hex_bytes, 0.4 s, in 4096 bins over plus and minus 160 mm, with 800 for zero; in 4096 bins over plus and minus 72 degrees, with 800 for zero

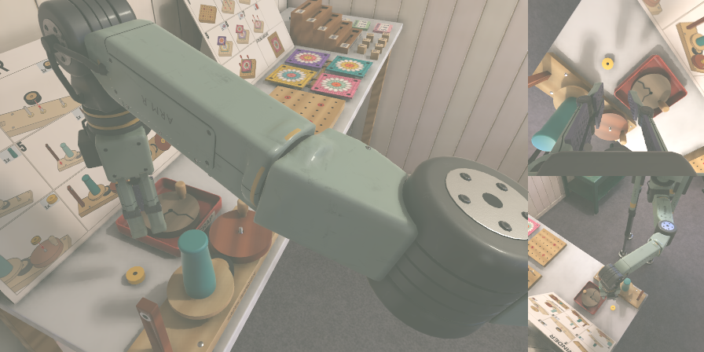R -162 370 363, 1 100 1, -34 0 94, 38. Camera 485, 1 64 77, 100 -1 0

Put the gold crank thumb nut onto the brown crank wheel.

96B74B9CE8047FD6EAAEA
